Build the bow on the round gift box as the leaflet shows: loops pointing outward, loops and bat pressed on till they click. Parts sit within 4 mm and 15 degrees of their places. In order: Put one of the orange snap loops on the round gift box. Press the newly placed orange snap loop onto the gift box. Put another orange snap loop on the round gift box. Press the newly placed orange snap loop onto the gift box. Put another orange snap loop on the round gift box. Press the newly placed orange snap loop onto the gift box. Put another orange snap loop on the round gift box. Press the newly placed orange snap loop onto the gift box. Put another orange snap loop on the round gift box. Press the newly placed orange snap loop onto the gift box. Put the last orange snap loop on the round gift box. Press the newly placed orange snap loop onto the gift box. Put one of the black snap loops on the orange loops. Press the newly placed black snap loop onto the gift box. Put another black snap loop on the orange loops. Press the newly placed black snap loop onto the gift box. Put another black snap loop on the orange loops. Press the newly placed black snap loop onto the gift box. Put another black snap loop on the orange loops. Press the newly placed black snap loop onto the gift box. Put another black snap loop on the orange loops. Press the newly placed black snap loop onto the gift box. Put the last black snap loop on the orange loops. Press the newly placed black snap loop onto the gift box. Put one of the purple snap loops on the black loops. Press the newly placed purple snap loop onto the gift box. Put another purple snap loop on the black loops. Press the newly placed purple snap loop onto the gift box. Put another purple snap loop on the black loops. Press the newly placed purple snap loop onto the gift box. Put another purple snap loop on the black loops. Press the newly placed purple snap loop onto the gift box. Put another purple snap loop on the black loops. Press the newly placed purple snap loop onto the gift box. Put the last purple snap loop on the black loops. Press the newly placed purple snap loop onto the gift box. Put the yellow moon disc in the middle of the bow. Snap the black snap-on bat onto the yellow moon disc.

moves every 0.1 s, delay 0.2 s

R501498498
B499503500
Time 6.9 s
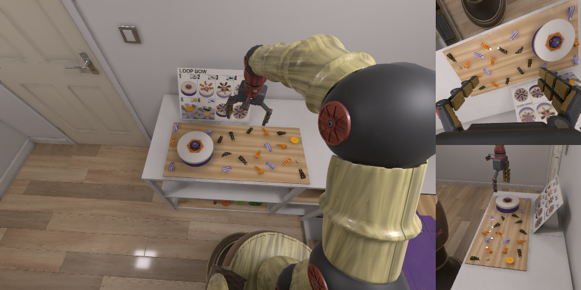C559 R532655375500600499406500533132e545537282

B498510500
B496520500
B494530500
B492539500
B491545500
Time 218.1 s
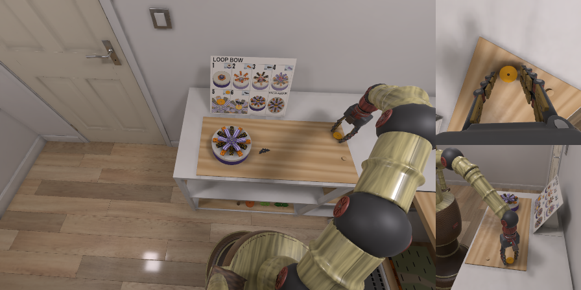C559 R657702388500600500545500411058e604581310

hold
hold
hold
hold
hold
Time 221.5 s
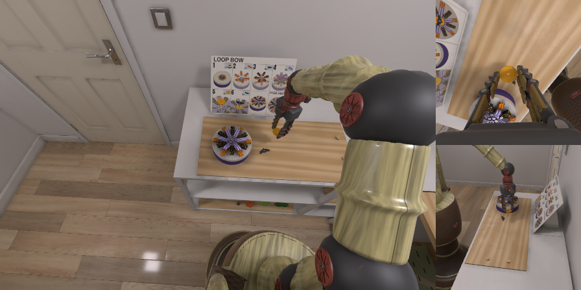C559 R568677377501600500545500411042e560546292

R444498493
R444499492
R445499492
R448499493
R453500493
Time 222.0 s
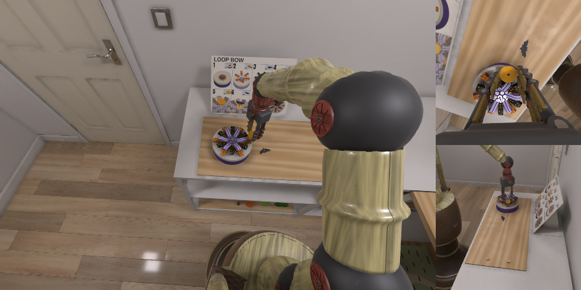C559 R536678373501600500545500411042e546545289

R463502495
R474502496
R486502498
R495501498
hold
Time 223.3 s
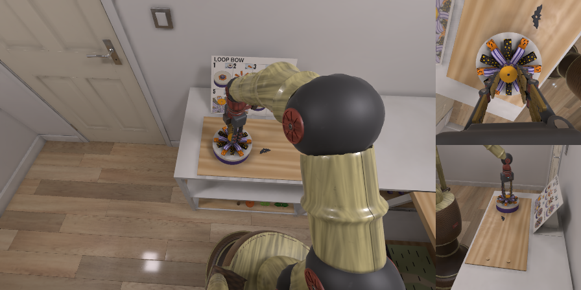C559 R519680371500600500545500411042e539546289

hold
R501502499
R501504499
R501506499
R500505499
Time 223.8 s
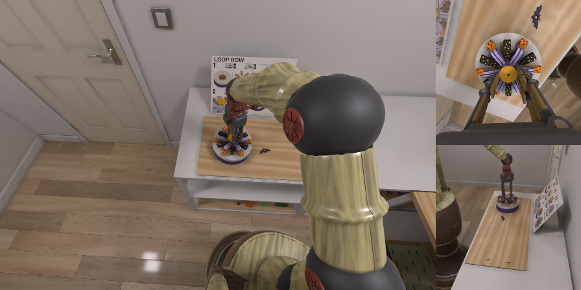C559 R519681371500600500545500411042e539546290

R500504499
R501502499
hold
hold
hold
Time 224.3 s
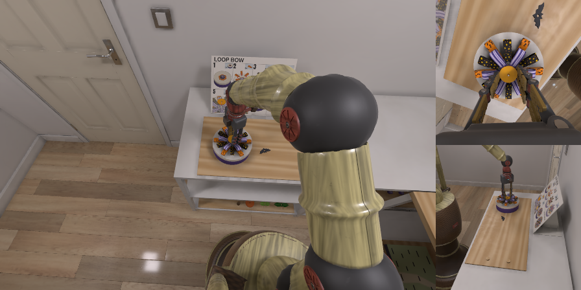C559 R520683371500600500545500411042e538547291

R500499498500499500510
R500499498500499500508
R500499499500500500500
Re499498507
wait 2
R501498498
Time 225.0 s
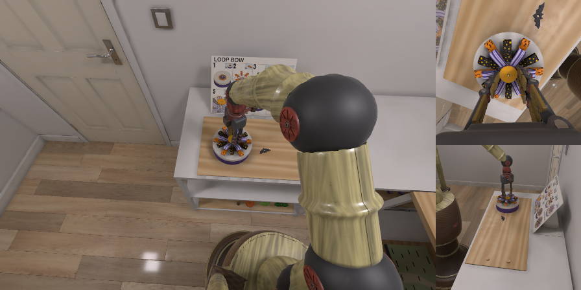C559 R519683371500600500546500411044e538547291

hold
R502492498
R503482498
R511474498500501500494
R525471497500503500500
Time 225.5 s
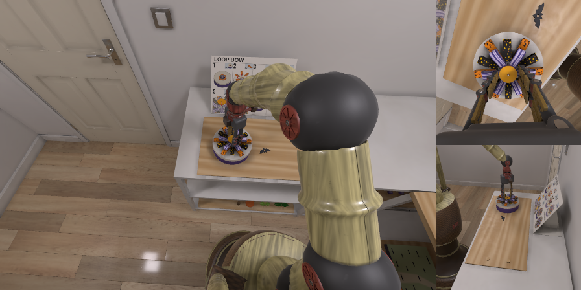C559 R520683370500600500546500411050e538546291

R540478495500504500500
R550491494500504500500
R553505494500503500500
R552513495500503500500
R549520495500504499500
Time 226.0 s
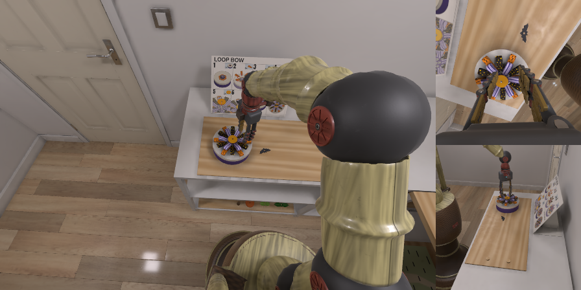C559 R534673369500600500542500409049e546541285

R545528494500504499500
R535534495500504499500
R523536496500503499500
R512531498501502499500
R505523499501502499500
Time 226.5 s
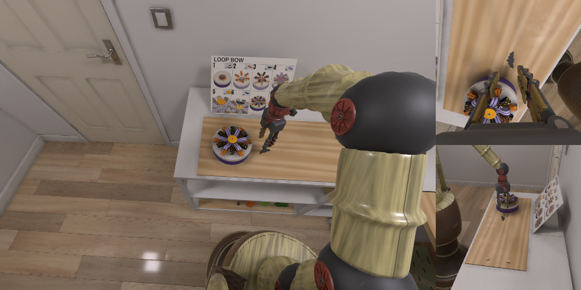C559 R558687367499600499535500406044e555546291

R501513499
hold
hold
hold
R500510498
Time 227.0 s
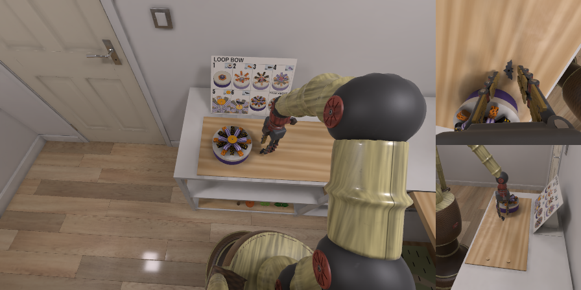C559 R560696367500600500533500406044e556550294

R501520498
R501521498
R501511500
R500504499
hold
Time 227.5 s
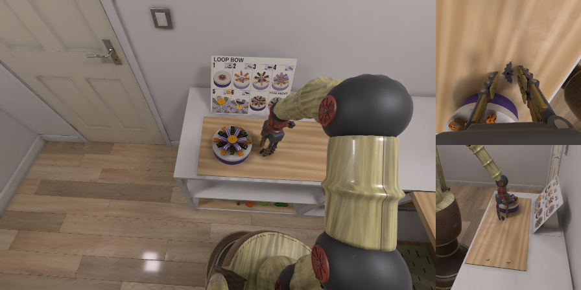C559 R560703367500600500533500406044e556553298

R500499498500500500480
hold
hold
hold
hold
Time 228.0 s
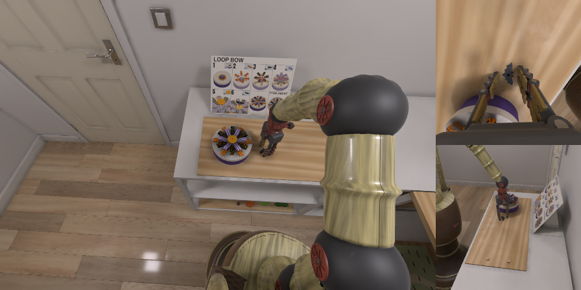C559 R560703367500600500533500406044e556554299

hold
hold
hold
R501499499501500500494
hold
R501499499500500500500
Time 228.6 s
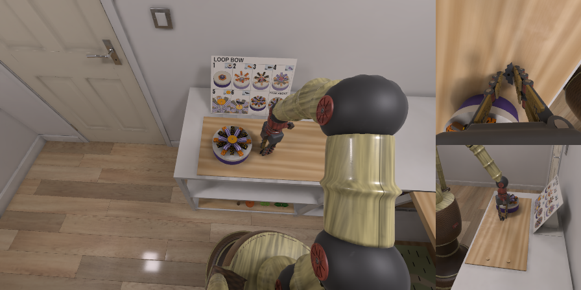C559 R560704367500600500533500406028e556554299

hold
hold
hold
hold
R500489499500502500500
R500479499500507500500
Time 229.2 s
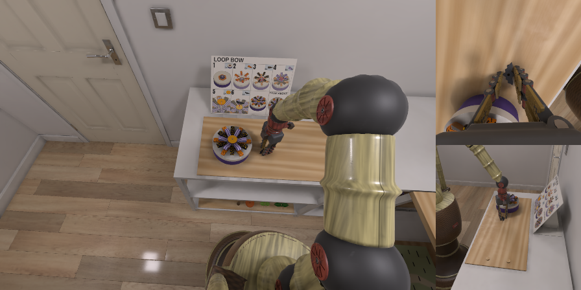C559 R560704367500600500533500406028e556554299

R500474499501519500500
R499475498500532500500
R498476499500540500500
R497475500500542500500
R495476500500543501500
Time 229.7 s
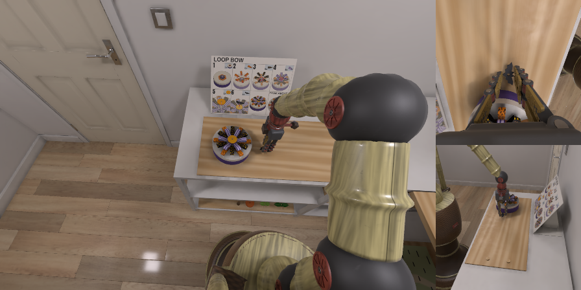C559 R560694367500600500501500400028e556549294

R492475500500543501500
R489477500500544501500
R487479500500544500500
R484483500500543500500
R481484501500543501500
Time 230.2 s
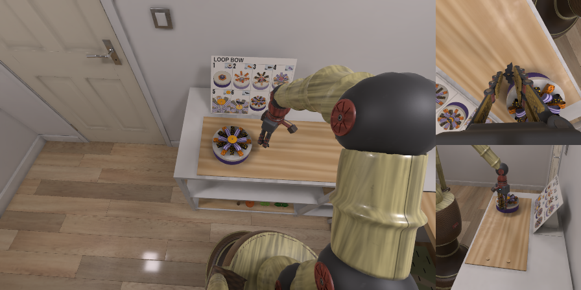C559 R555682367500600500425500434028e553543287

R479487501500544501500
R478490501500544501500
R478493501500543501500
R477495501500543501500
R477497501500544501500
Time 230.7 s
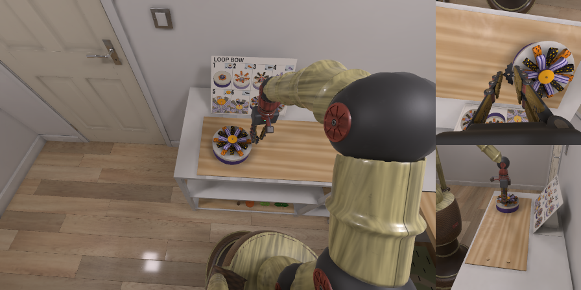C559 R545676368500600500400500497028e550542285

R477499501500544500500
R477500501500544501500
R477500501501544501500
R477501501501543501500
R477502500500543501500
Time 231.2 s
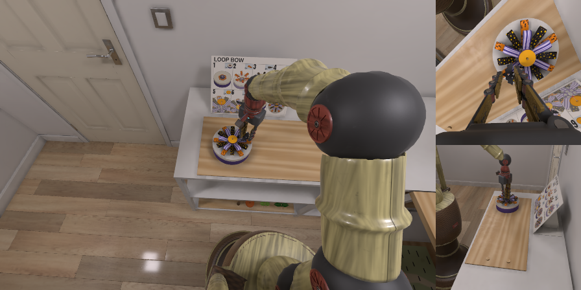C559 R533676369500600500427500568028e545542286

R478504500500541501500
R480504501500537500500
R485502500500529500500
R490501500501521501500
R495500499501513501500
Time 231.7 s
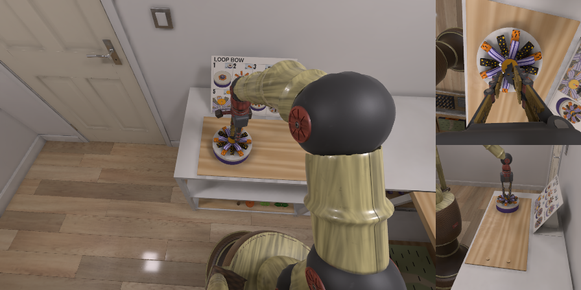C559 R521679370501600500492501600028e540545289

R498499499500507501500
hold
hold
hold
hold
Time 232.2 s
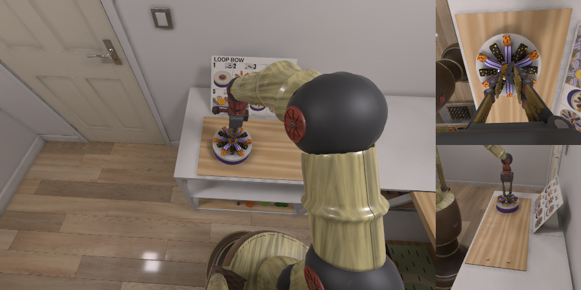C559 R520679371500600500505500600028e539545289

R500500498
R500503498500499500500
R500505498
R501505499501500500510
hold
R500501498500500500500
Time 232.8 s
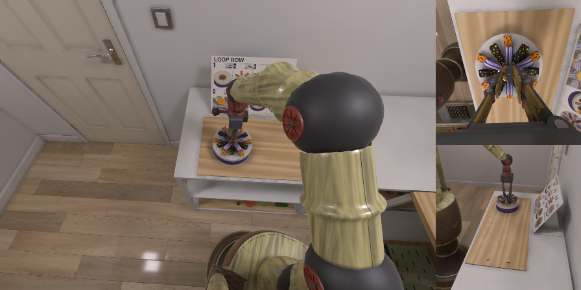C559 R520681371500600500504500600028e539546290

R500499499
hold
hold
R501497498
R501493499
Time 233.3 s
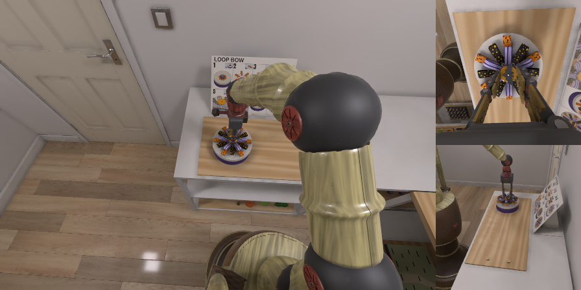C559 R520682371500600500504500600038e539546291

R500488499500500500471
hold
R500495499
hold
hold
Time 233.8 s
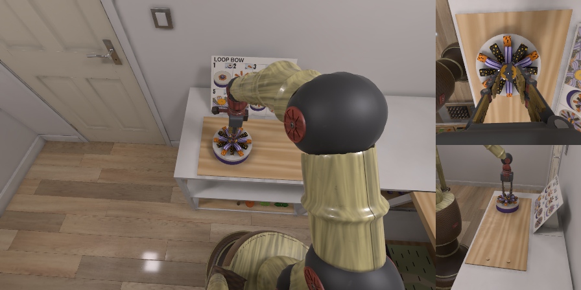C559 R519679371500600500504500600037e539545289

hold
hold
hold
hold
R501501499
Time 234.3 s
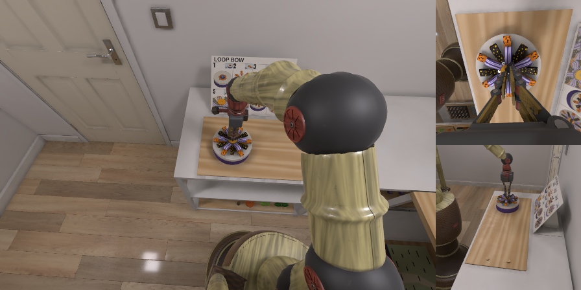C559 R519679371500600500504500600008e539545289

R501504499
R501506498
R500505498
R500503498
hold
hold
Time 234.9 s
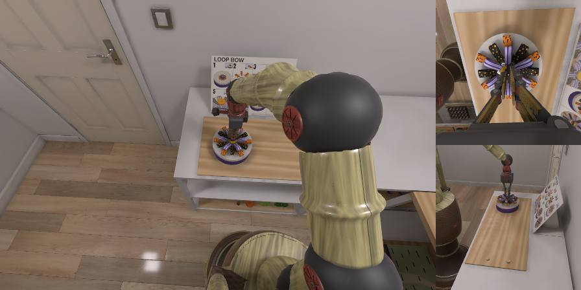C559 R520681371500600500504500600008e539546290

R501507496
R501512495
R502513494
hold
hold
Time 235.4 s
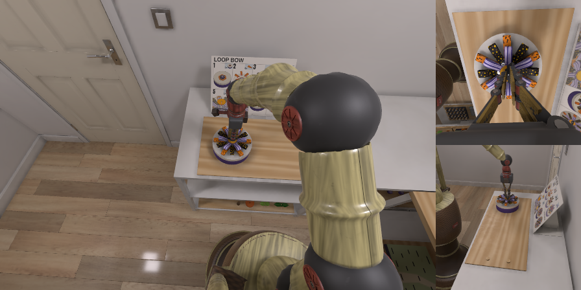C559 R519682372500600501504499600008e538546292

R501505497
R500495498499500500540
R500480499499500500540
R500462498500500500540
R501447498501500500540
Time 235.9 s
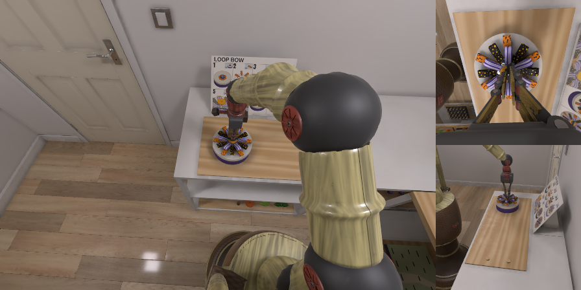C559 R520681371500600500504500600008e539546290

R501442497500500500540
R501445498500500500540
R501452500499500500540
R500465500499500500540
R500476500500500500540
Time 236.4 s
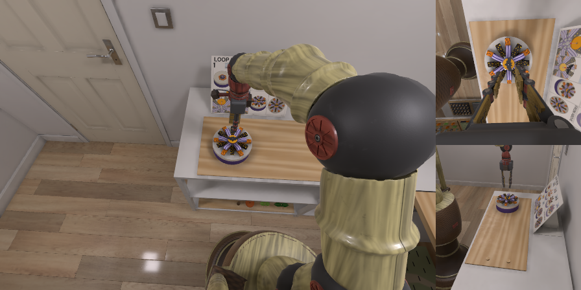C559 R520656371500600501504499600037e541538280

R500488498500500500540
R501494498500500500540
R501498499500500500540
R501499499500500500540
R501499499500500500540
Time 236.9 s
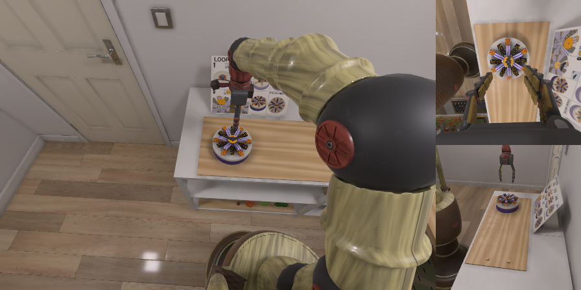C559 R519647371500600500504500600081e542535277

R501498498500500500537
hold
hold
hold
hold
